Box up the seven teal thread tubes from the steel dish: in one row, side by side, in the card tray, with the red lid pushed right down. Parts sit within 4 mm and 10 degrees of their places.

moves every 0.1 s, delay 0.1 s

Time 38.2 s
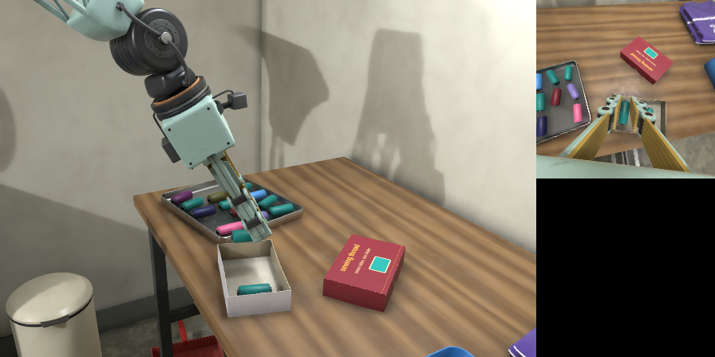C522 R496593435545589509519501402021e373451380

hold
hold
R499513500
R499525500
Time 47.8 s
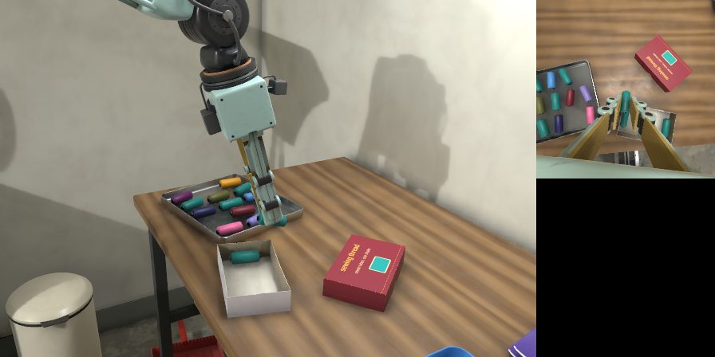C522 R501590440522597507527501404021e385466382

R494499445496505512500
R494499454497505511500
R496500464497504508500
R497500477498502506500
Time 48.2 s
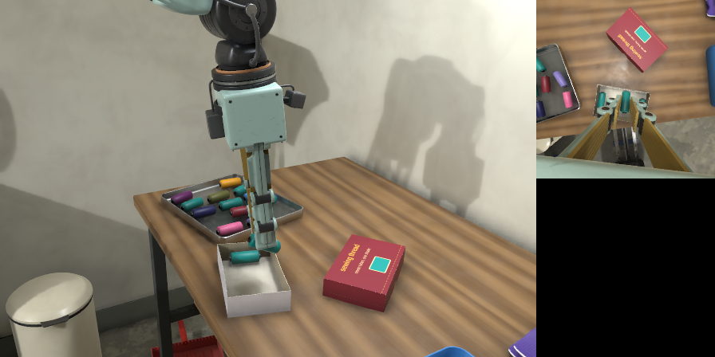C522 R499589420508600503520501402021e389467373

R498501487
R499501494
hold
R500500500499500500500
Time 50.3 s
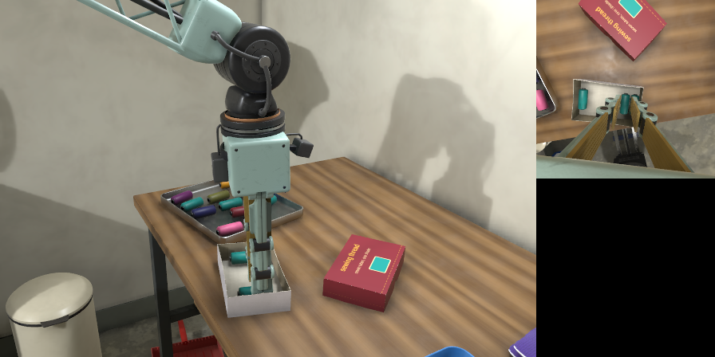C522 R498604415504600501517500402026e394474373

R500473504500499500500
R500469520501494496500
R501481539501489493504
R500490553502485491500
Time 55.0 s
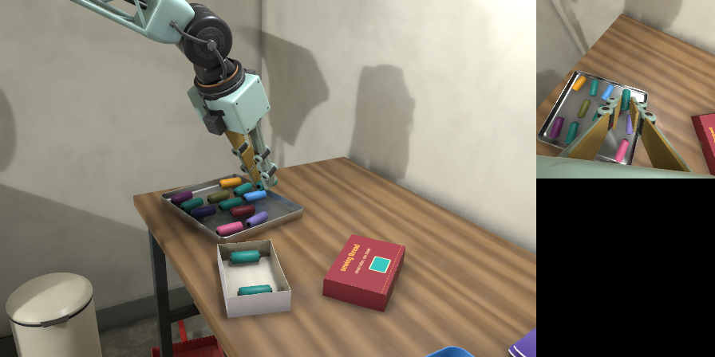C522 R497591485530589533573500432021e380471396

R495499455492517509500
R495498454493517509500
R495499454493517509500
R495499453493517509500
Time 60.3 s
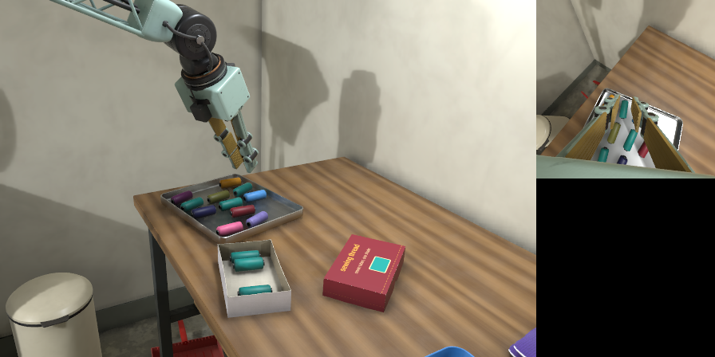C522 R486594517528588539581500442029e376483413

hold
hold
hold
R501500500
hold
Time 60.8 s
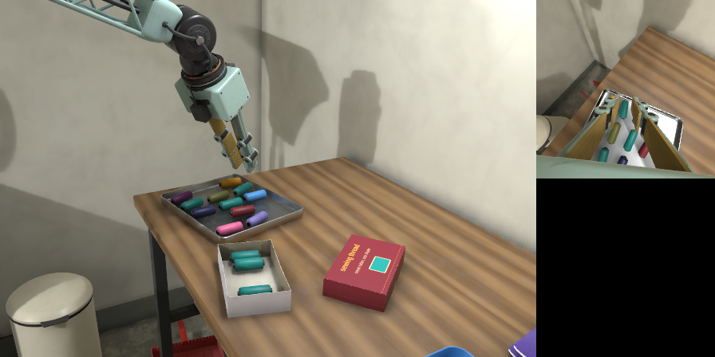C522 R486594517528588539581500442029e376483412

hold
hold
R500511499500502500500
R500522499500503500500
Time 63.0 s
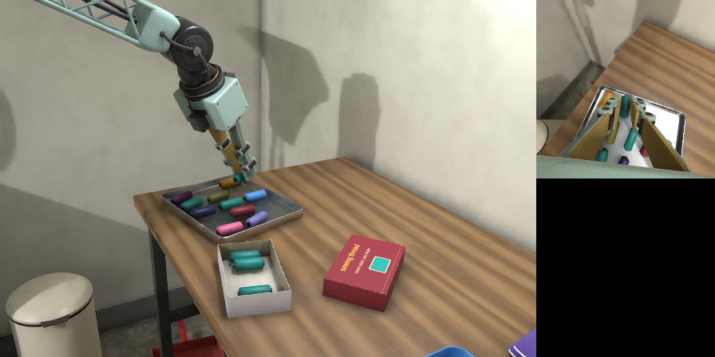C522 R487595512531588537577500436021e375479411

R504491452500511501500
R505501447500512501500
R504501447499512501500
R503500447498512501500
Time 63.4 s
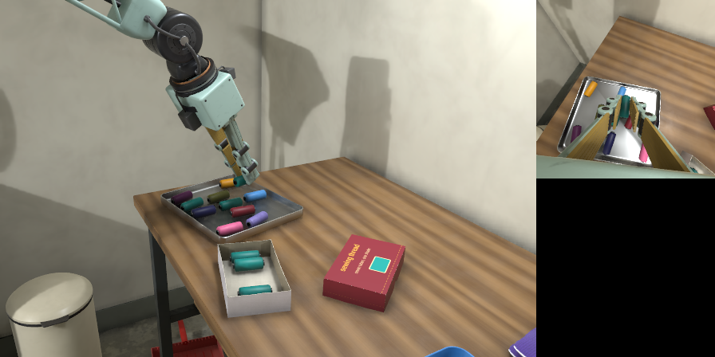C522 R488593491536587532565501424021e373466401

R504500447498512501500
R504501447498512501500
R504501446498512501500
R504500447498512501500
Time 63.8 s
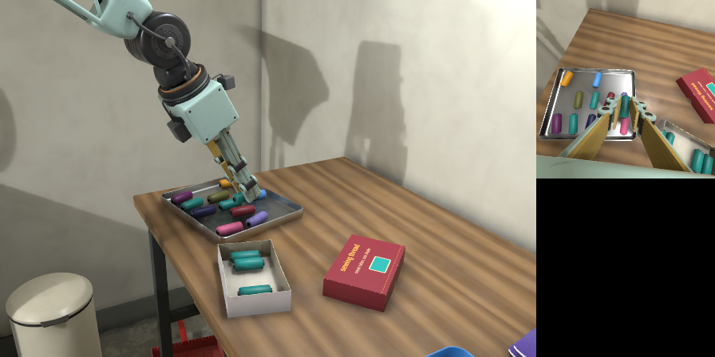C522 R490593469541588526551501414021e372457392

R504500447498512500500
R504501447498513501500
R504501447498513501500
R505501447498512501500
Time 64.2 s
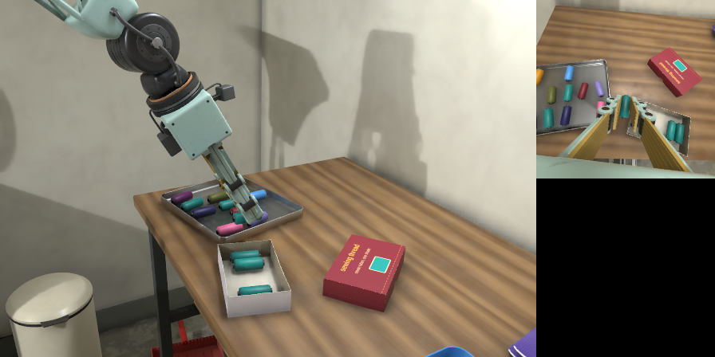C522 R492593446545588518535501406021e371450383

R505500449499512500500
R504500456499511500500
R502501467498508501500
R502500479498505501500
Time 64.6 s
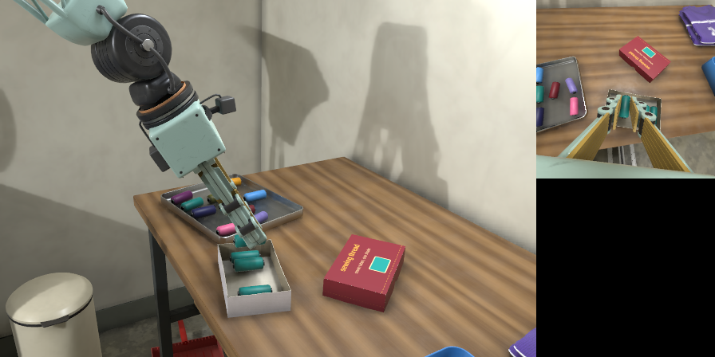C522 R494593428547588512522502402021e371446375

R501500488498503501500
hold
R501500499499501500500
hold
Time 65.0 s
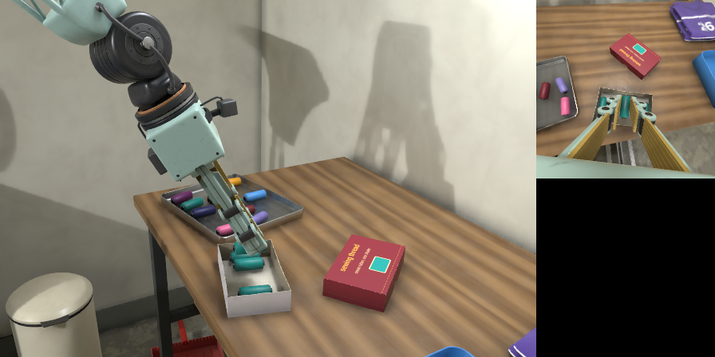C522 R494593425546588509519501402021e371446375

hold
R499512500499501500500
R499525500
R500532501
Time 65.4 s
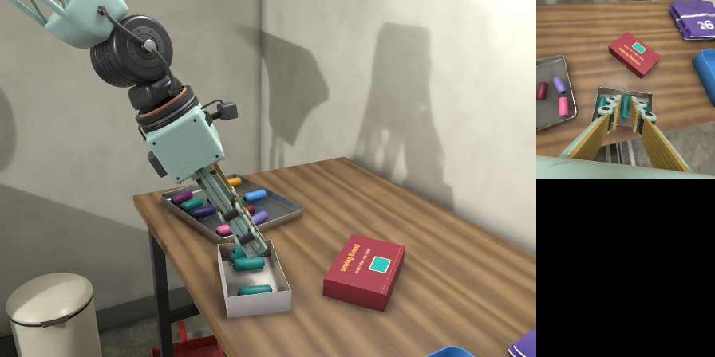C522 R494598425546588508518500402021e373449376

R500527500500501499500
R499520500
R500514500
R500508500
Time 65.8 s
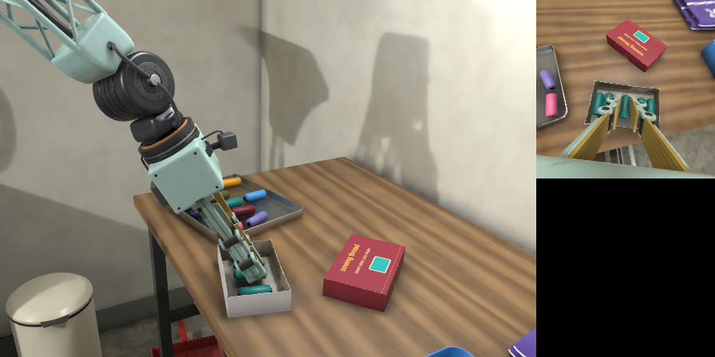C522 R494607425547588508517499401021e376453378

R500504500500500500524
hold
hold
hold
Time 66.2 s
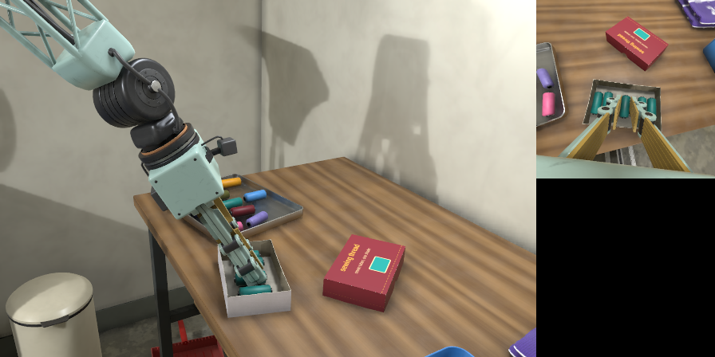C522 R494608425547588508517499401032e377454378

hold
hold
R500500500500500500485
hold
hold
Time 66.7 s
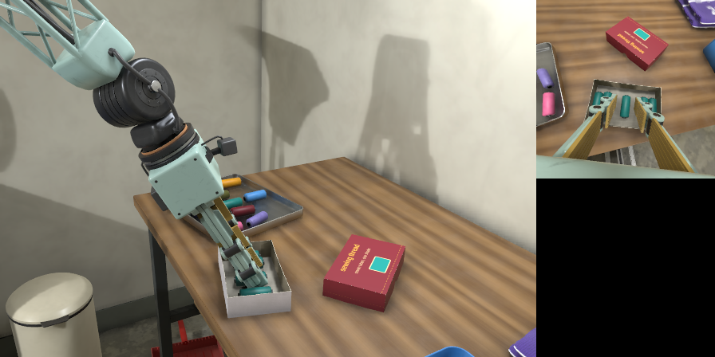C522 R494608425547588508517499402045e377454378

hold
hold
hold
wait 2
R500486500
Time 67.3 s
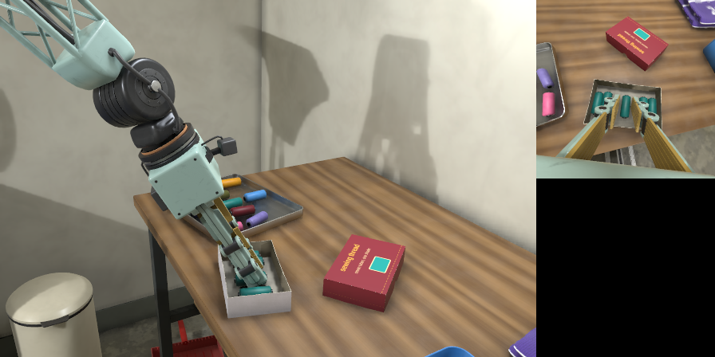C522 R494608425547588508517499401030e377454378

R499471502500499500500
R493460511500496501500
R487465523500493501500
R480478537500490501500
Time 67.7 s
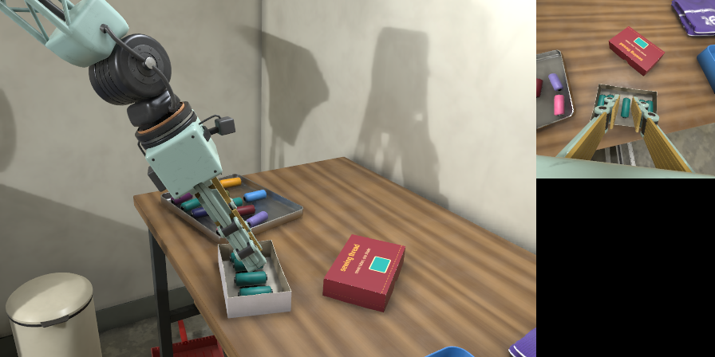C522 R492596428547588510521500402030e370446377

R475492547500487501500
R473502552500486501500
R472502552500486500500
R472502551501486500500
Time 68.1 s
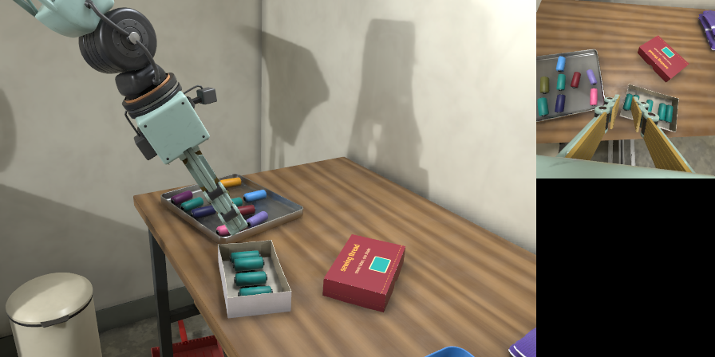C522 R481593447544588517538499408030e365445385

R472502551501485501500
R471502552501485501500
R471501552501485501500
R471502551501486501500
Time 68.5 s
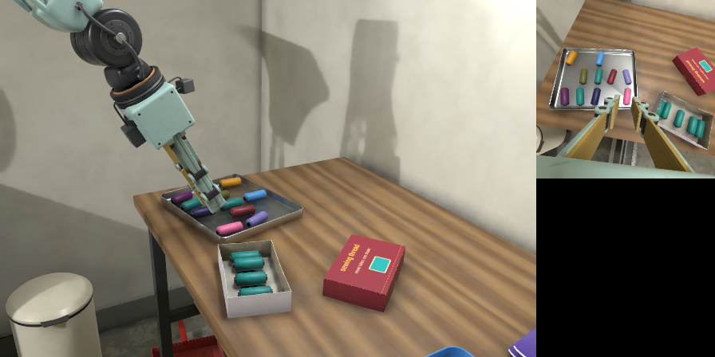C522 R469593469539588525556499417030e360446393

R473502550501486501500
R477501543501488501500
R482500532501490501500
R488501520501493501500
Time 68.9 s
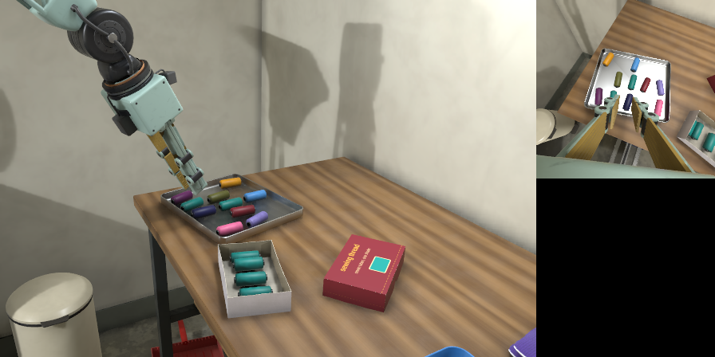C522 R459593488534589531570498429030e357449400

R494502512
R498501504
R500500501501499501500
hold
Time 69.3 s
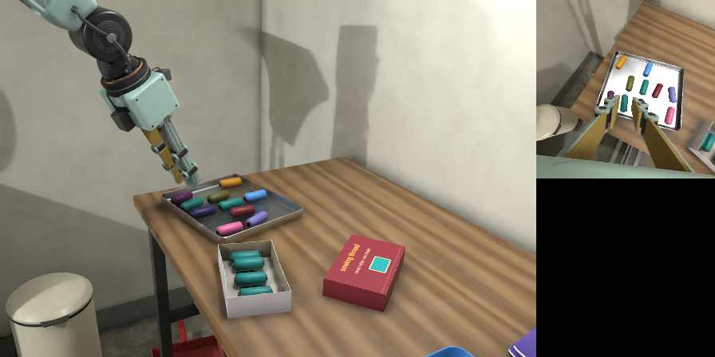C522 R456594492532589533573499432030e357449401

hold
R500512500
R500523499501499500500
R500529499
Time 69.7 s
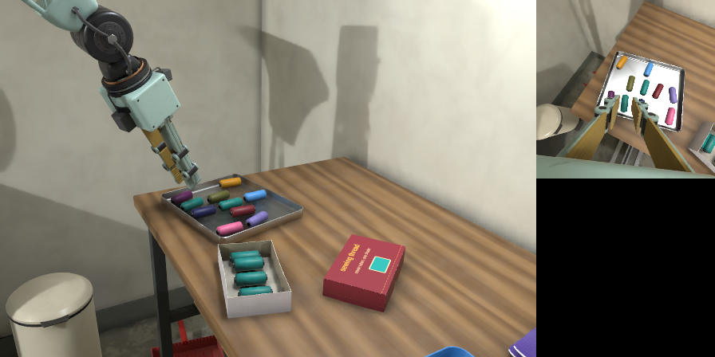C522 R456596492531589533574500432030e359452402

R500523499
R500518500
R500515500
R500508500
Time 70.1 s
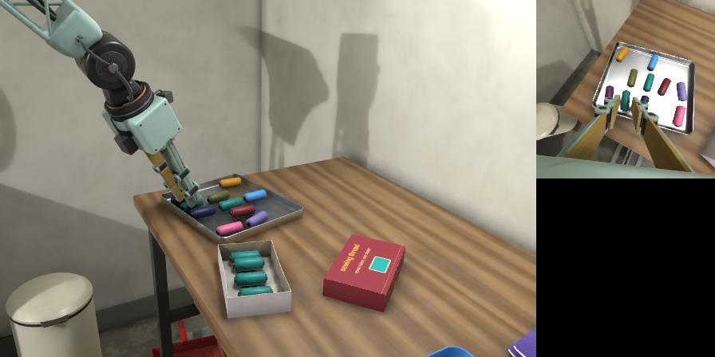C522 R456606492531589534574500433030e361456404

hold
hold
R499500500500500500489
hold
hold
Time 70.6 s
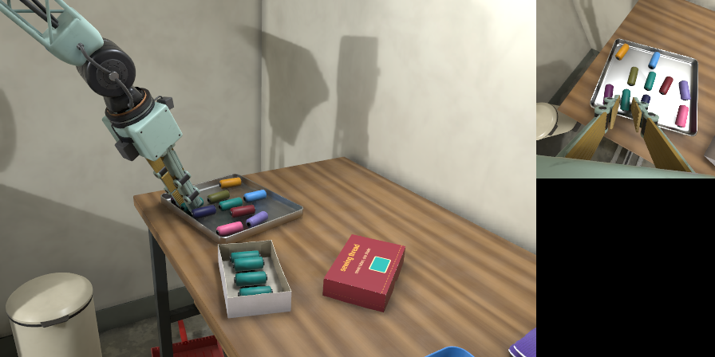C522 R456607492531589534574500433030e361456404

hold
hold
hold
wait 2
R500487500
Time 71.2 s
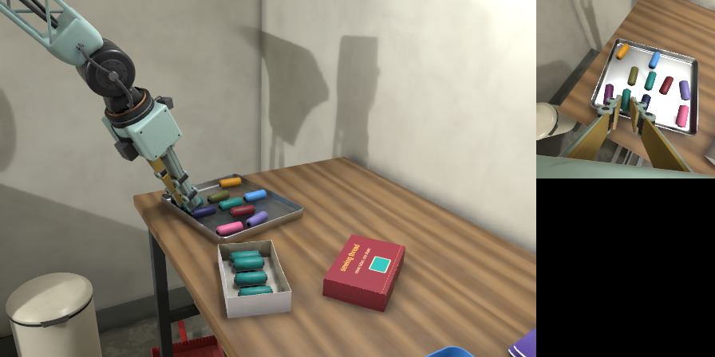C522 R456607492531589534574500433021e361456404

R501473498500501500500
R506462490498504502500
R513464479496507504500
R521477467494510506500
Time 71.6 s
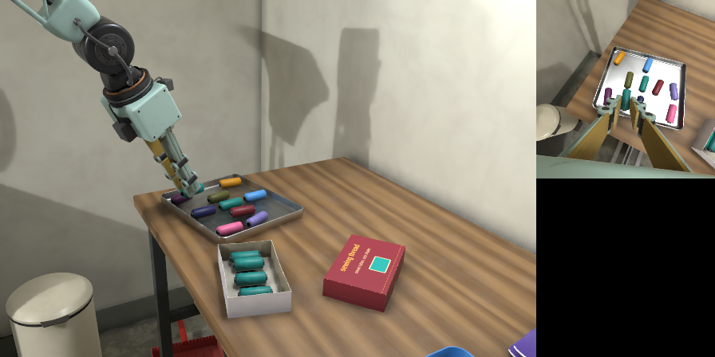C522 R459595488531590531570500429021e359450400

R526489457494513507500
R529499453494514508500
R529499452494514508500
R529498453494514508500
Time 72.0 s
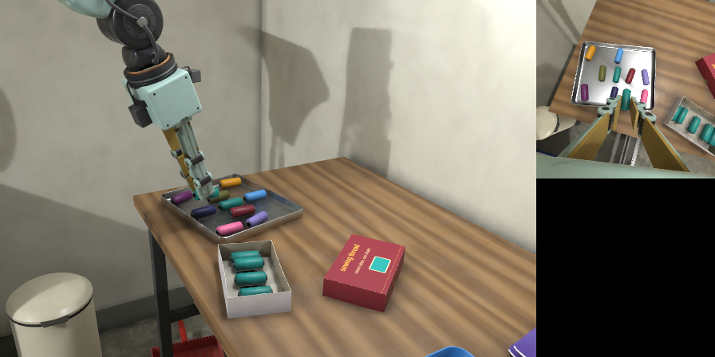C522 R470591469525595518556501417021e366452394

R529499452494515508500
R529500452494514509500
R529499452495514509500
R529499453495514509500
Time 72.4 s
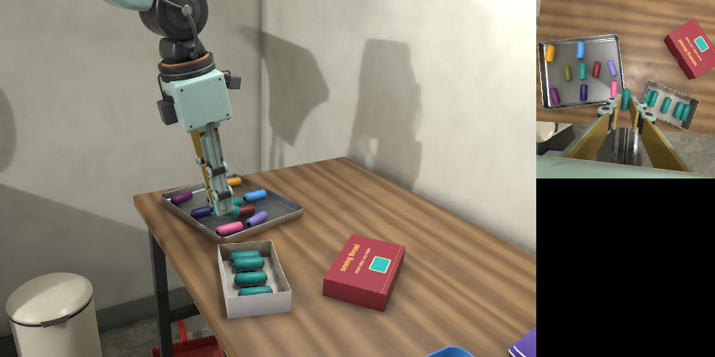C522 R482590449514599507538501407021e377460388

R527499454496514509500
R523500461497512507500
R518500470498509505500
R511499483498505503500
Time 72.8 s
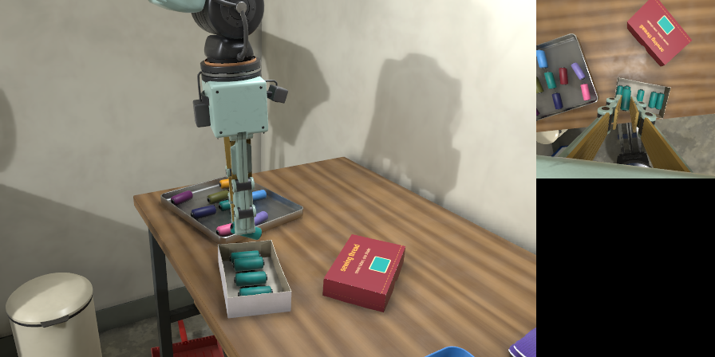C522 R492589433504600502521501402021e387469381

R507501490498503502500
R503502497
hold
hold
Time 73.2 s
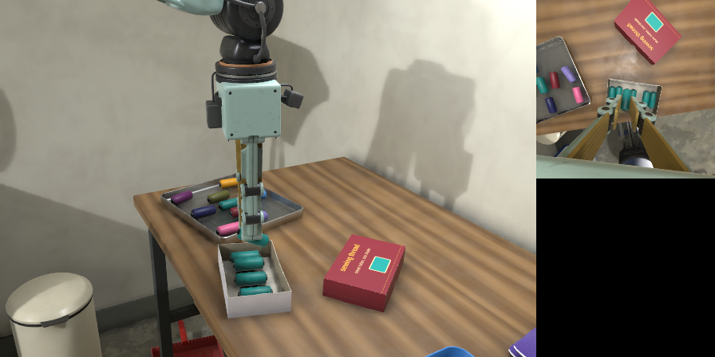C522 R494589430502600501519500402021e389472381

R500500500
R500502500
R500512500
R500524500500499500500
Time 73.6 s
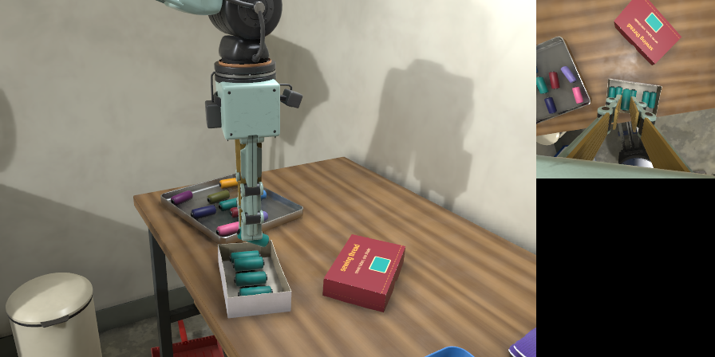C522 R494591430503600500519500402021e390473381

R500529500
R500526500
R500520500
R500514500
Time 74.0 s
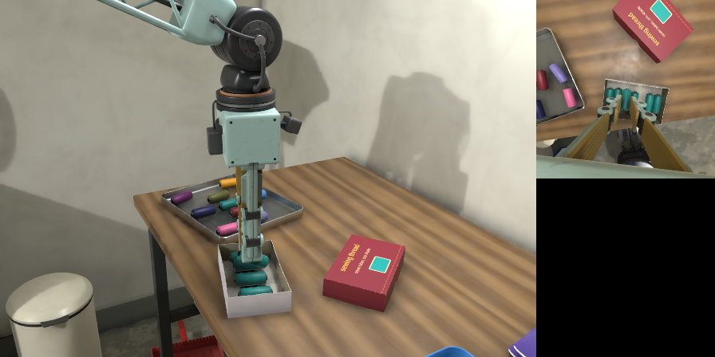C522 R494602430502600500520500402021e392477382

R500507500
R500503500500500500504
hold
R500501500
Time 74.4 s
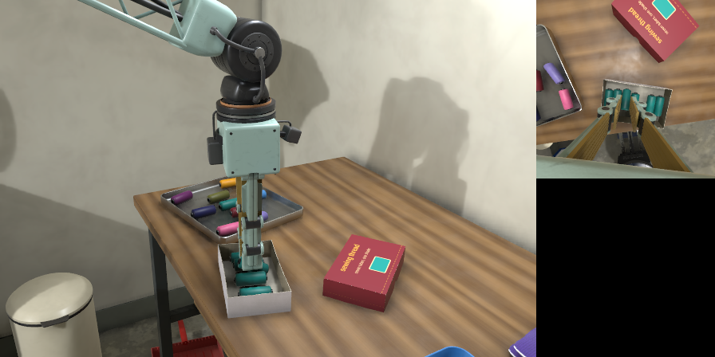C522 R494604430502600500520500402021e392478382

hold
hold
hold
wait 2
R500486500
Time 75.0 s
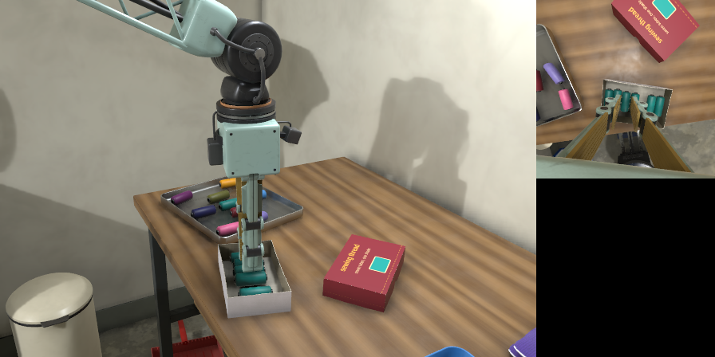C522 R494604430502600500520500402025e392478382

R499474503500499499500
R495470519501496495500
R491480537502493492504
R487490549502492490500
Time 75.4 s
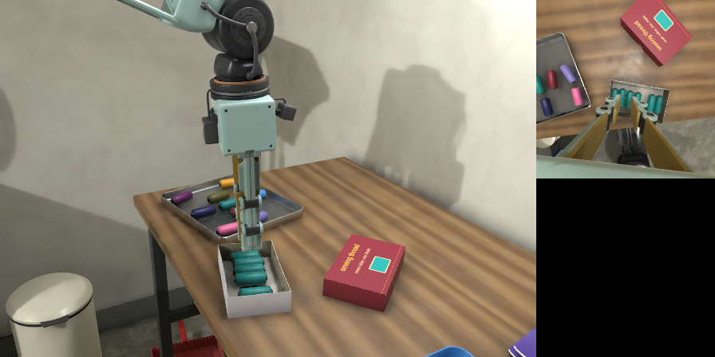C522 R492595438508600503525500403027e386470384

R486496553503491488500
R486500555504491488500
R486500554504491488500
R486500554505491489500
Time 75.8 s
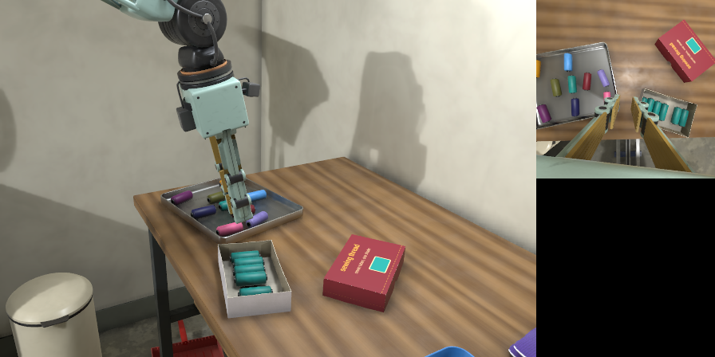C522 R486594460523597508537499407030e376464394

R485500555506491489500
R486499554507491489500
R486499553507491489500
R489500545506492491500
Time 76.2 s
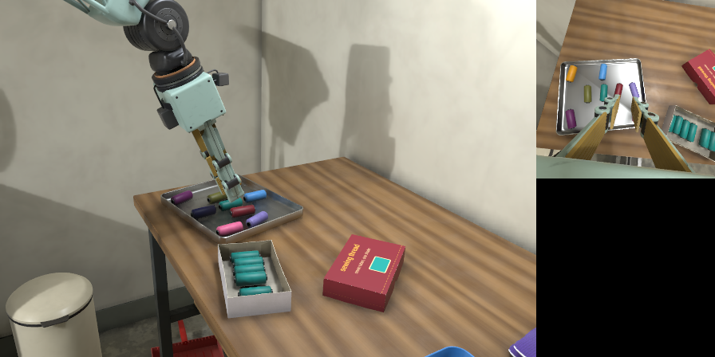C522 R480594483536591519549499413030e367461402

R491500534505493494500
R495501521503496496500
R497500512503498498500
R498501506502499499500
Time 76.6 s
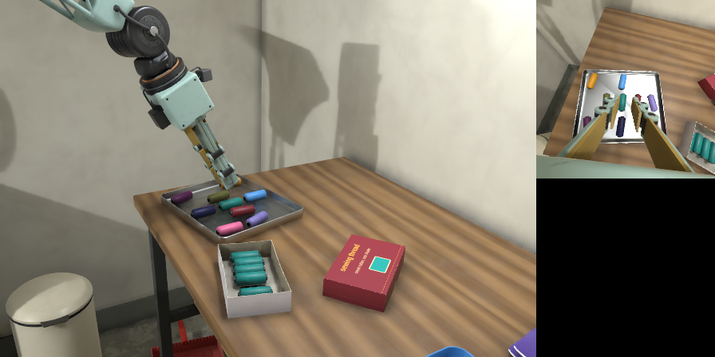C522 R477593494541588525554499416030e364460406

hold
R500500500
hold
hold
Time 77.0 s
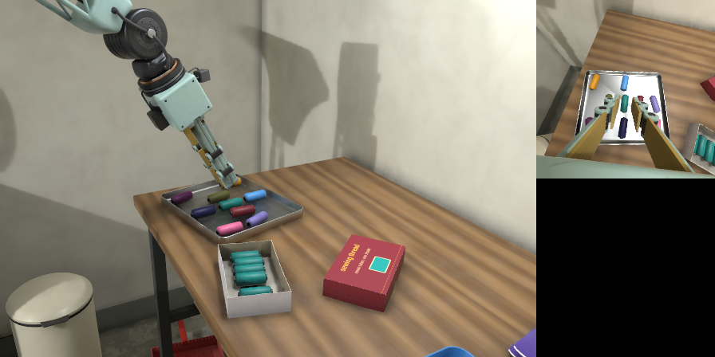C522 R477594494541587526554500416030e364460406

hold
R503511501500499500500
R505522503
R504528503
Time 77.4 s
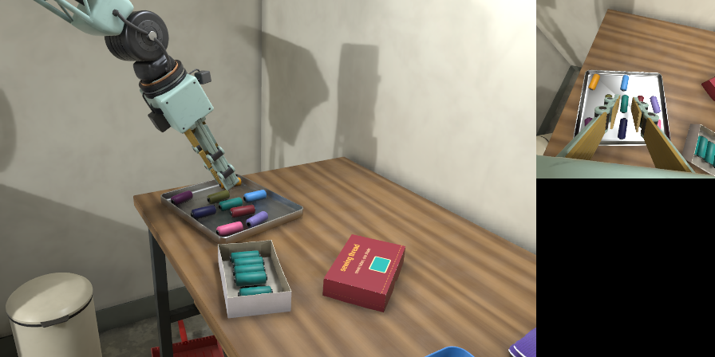C522 R478598494540588526555500416030e366463407

R501524501
R500518500
R500516500
R500508500
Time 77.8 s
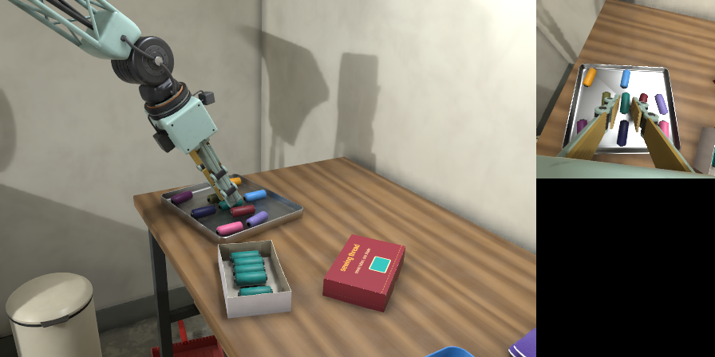C522 R478607495540588527555500416029e368468409

R500502500
hold
R500500500500500500489
hold
hold
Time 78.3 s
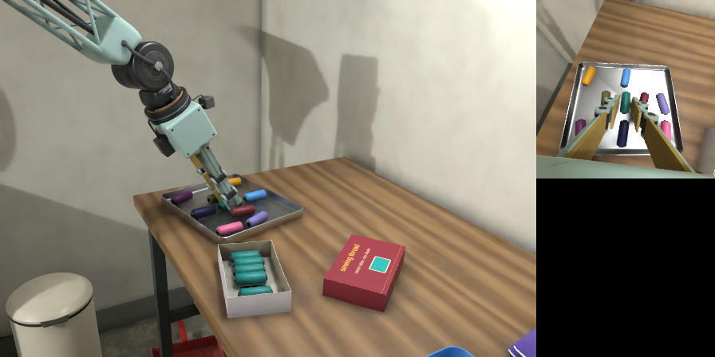C522 R478607495541587527555500417027e368468409

R500500500
hold
hold
R500486500
R501471498
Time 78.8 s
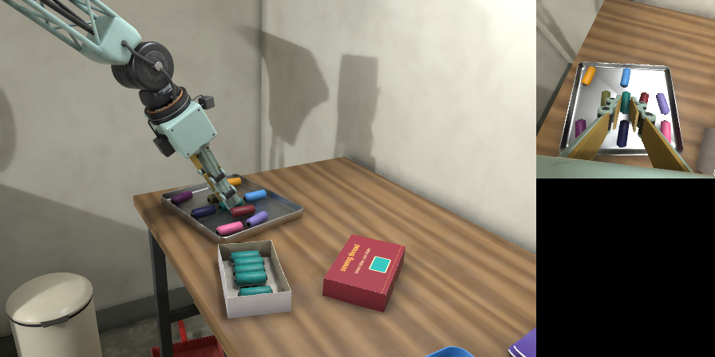C522 R478606495541587527555500416021e368467408

R503461486499502503500
R507466472497505506500
R511479457495507508500
R513490448495508509500
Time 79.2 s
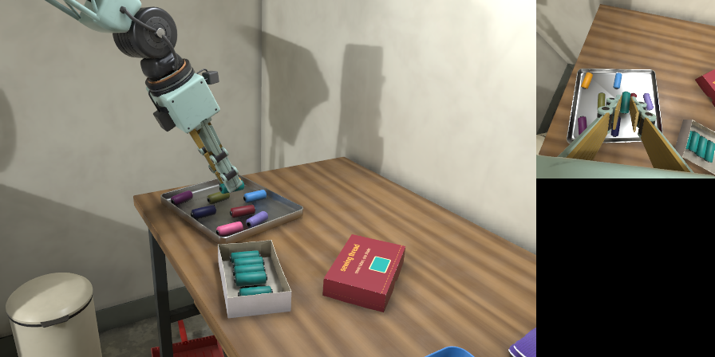C522 R481592484537590521550500413021e367460402

R515500443495508510500
R515500442495508510500
R515499441494509511500
R514500442495509511500
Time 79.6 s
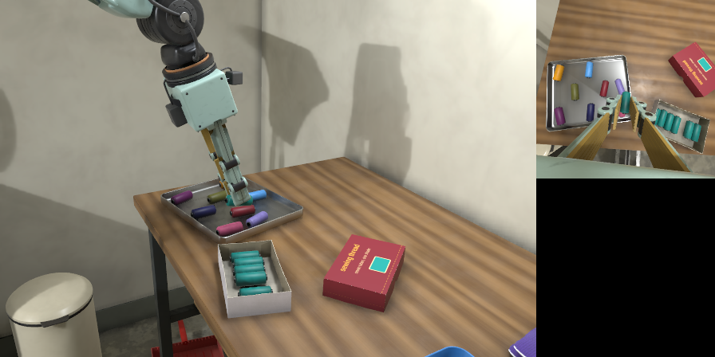C522 R487591461526596512539501408021e375461392

R515500442495509511500
R515499441495509511500
R515499442496509511500
R514499444496508511500
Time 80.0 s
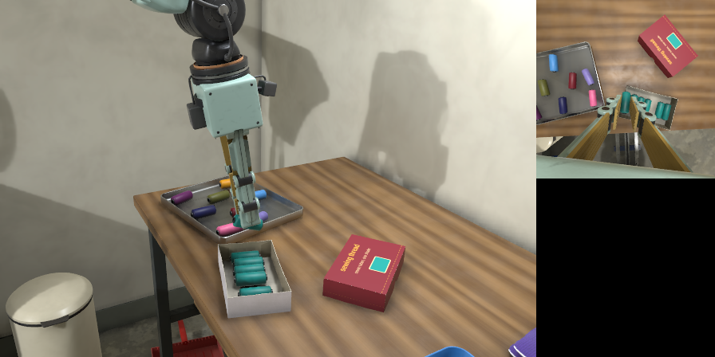C522 R493590437512599505527501404021e384466382

R512500452497507509500
R509501464497505507500
R505500477498503505500
R503501488498502503500
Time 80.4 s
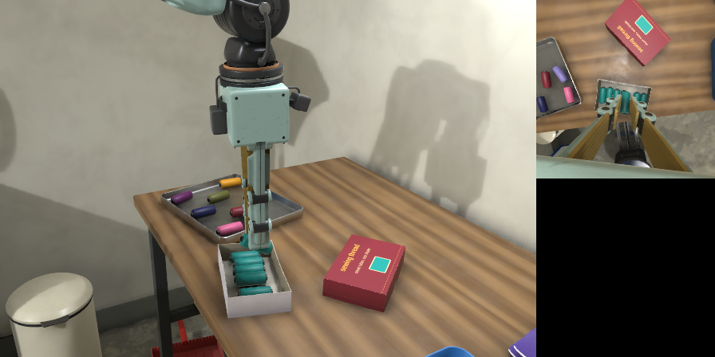C522 R497589421502600502520501402021e392472375

R501501494
hold
hold
hold
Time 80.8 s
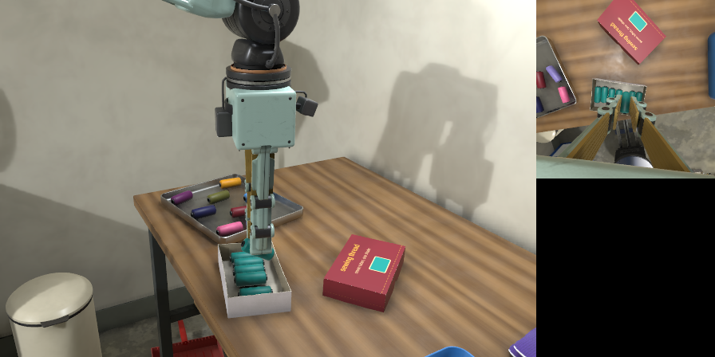C522 R497590420501600500519500402021e392473375

R499512501
R499524500
R500530500500501500500
R500526500
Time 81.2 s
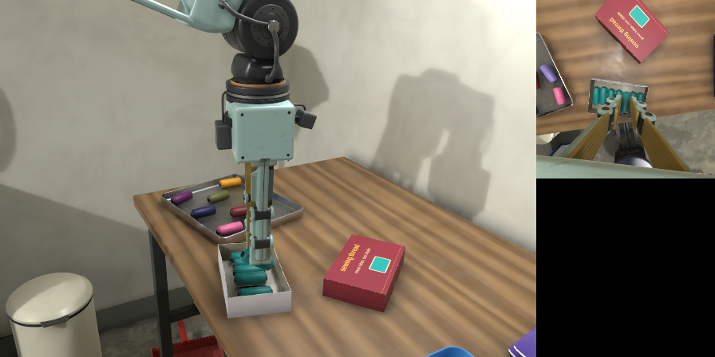C522 R497598420500600500519500402021e394476376

R500520500
R500514500
R500507500
R500503500500500500504
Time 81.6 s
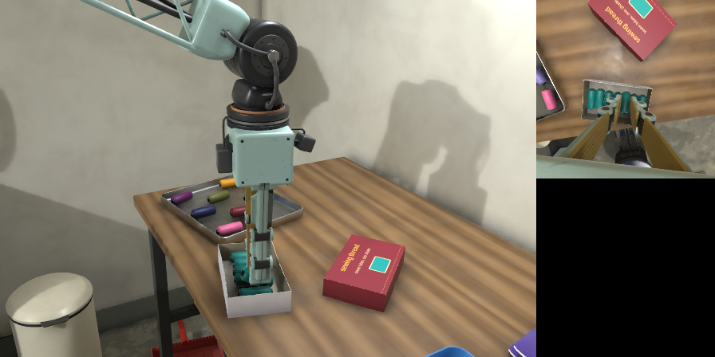C522 R497604420501600500518500402021e395478376

R500501500
hold
hold
hold
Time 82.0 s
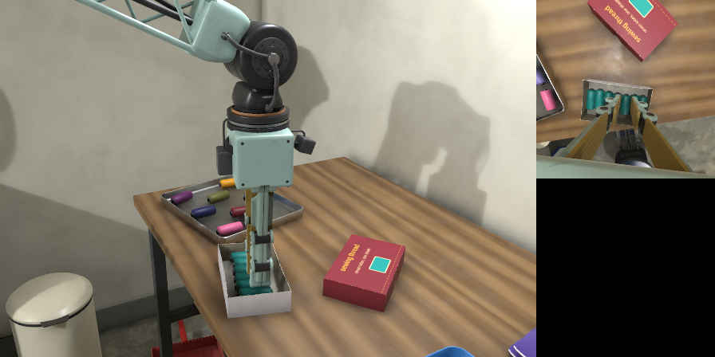C522 R497604420500600500518500402025e395478376

hold
R500493500
R500485500
R499476500
R500474500
